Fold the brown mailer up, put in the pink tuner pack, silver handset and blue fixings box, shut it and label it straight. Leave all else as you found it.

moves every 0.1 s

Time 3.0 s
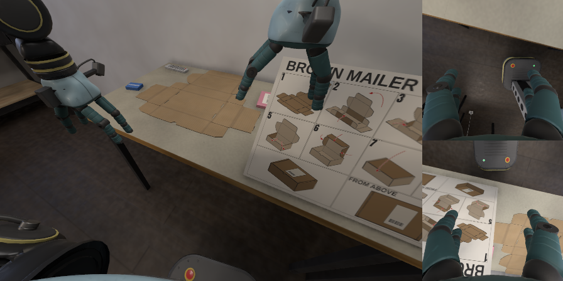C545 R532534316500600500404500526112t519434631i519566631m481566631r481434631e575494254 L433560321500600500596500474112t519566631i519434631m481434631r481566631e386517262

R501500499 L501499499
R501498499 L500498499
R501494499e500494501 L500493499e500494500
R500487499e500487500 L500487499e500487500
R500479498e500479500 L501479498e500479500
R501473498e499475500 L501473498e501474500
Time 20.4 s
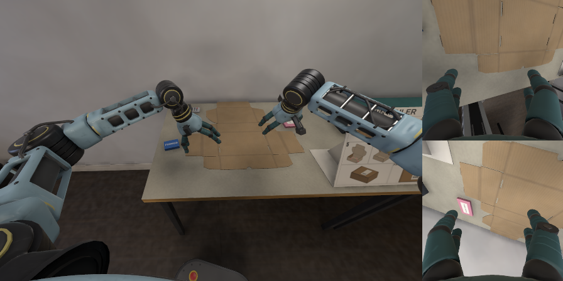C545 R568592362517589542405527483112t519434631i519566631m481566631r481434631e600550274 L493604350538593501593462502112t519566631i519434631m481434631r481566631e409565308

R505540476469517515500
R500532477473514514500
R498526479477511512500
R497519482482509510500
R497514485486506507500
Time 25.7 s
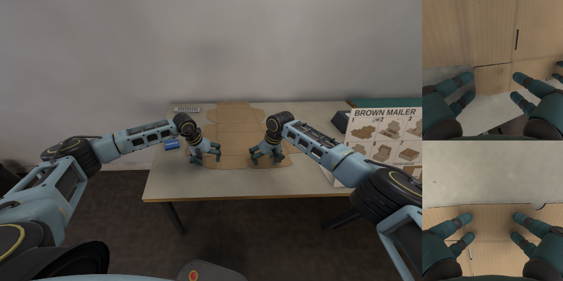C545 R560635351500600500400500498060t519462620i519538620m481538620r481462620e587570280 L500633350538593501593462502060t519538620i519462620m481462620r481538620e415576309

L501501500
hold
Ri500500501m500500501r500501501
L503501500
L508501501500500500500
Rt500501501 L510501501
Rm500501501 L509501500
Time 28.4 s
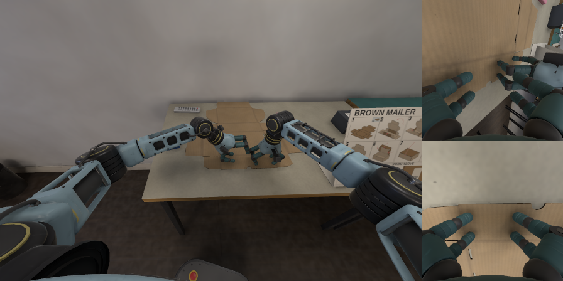C545 R560635351500600500400500498060t519462620i519538620m481538620r481462620e587570280 L533624352571570501570429502060t519538620i519462620m481462621r481538620e429583311

L484475499499500531500
L467470500499499535500
L453468500499499532500
L447468500499499527500
L455473499499500520500
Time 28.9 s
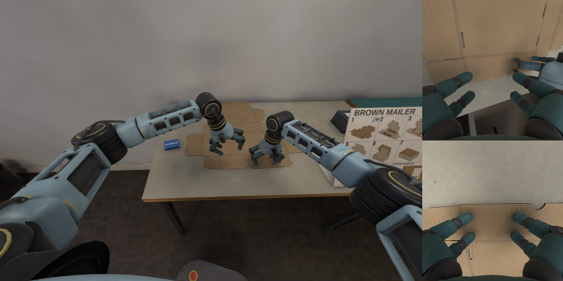C545 R560635351500600500400500498060t519462620i519538620m481538620r481462620e587570280 L521614351539592501592461502060t519538620i519462620m481462621r481538620e431569317

L473483499
L488492500
L497498500
L499500500500500501500
L500500500
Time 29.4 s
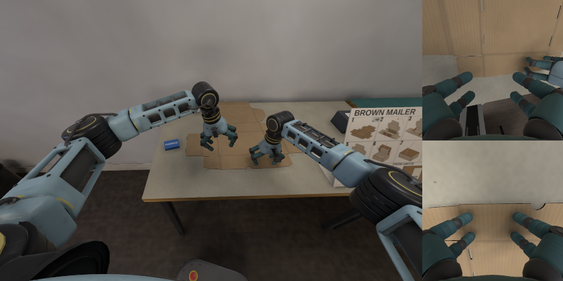C545 R560635351500600500400500498060t519462620i519538620m481538620r481462620e587570280 L511609351526597501597474502060t519538620i519462620m481462621r481538620e429565317

L498502500500500500500
L486511499500500497500
Rt500500501 L473523498500500494500
Rm500501500 L467535498500500492500
L470542498500500492500
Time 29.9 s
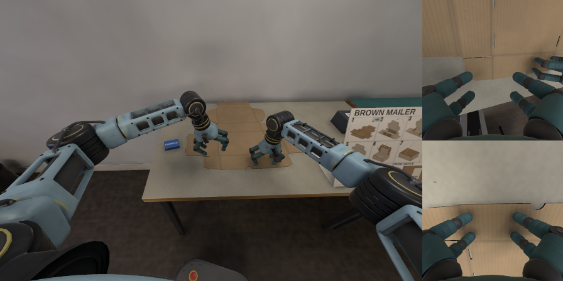C545 R561635351500600500400500498060t519462620i519538620m481538620r481463620e587570280 L503616351532595501595468502060t519538620i519462620m481462621r481538620e421568314

Rr500501501 L480544499500500493500
L488541499
L496535500
L501529500
L507518499
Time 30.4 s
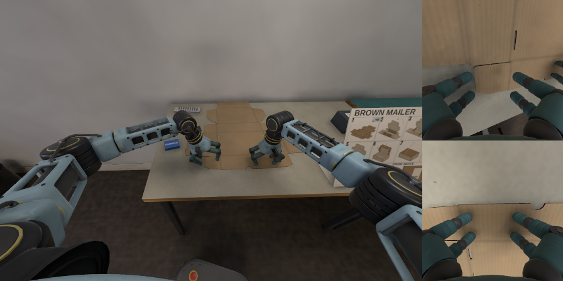C545 R560635351500600500400500498060t519462620i519538620m481538620r481463620e587570280 L500632351537593501593463502060t519538620i519462620m481462621r481538620e415575309

L511509500
Ri500502500 L510502500
Rr500500501 L507502500
L504502499500500499500
Ri500502501r500500501
Rt500501500r500500501
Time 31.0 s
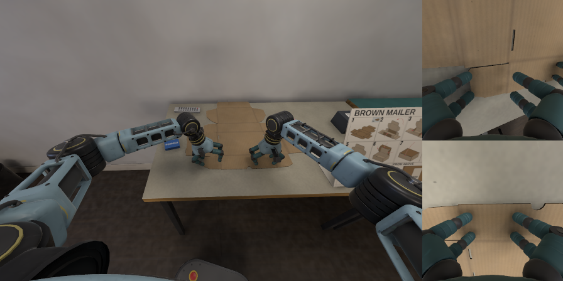C545 R561635351501600500400501498060t519462620i519538620m481538620r481462620e587570280 L502633351536593501593464502061t519538620i519461620m481461620r481538620e418576310

Rr500499500 Li500501500
Rr500499500 L503501499
Rr500499500 L503499499i500502500
Rr500500501 L503496499
Rr500500501 L502494500
L502492500m500502500
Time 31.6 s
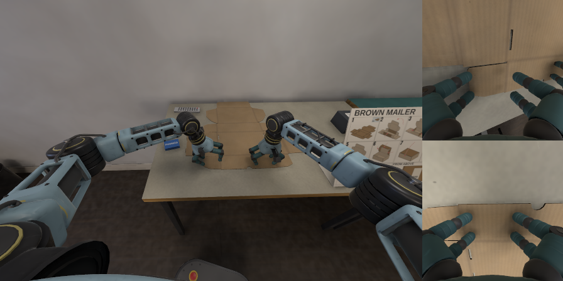C545 R560635351500600500400500498060t519462620i519538620m481538620r481462620e587570280 L502631351537593501593463502060t519538620i519461620m481461620r481538620e418575310

Rm500501501 L502489500m500502500
Rr500499500 L502490500
Li500503500
Lm500503500
hold
